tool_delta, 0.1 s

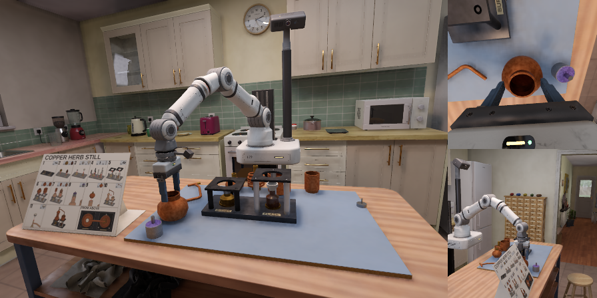R -205 300 745, 0 100 0, -28 0 -96, 77. Base. Camera 402, -1 20 98, 100 7 0

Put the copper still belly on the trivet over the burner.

R500500502500500500500
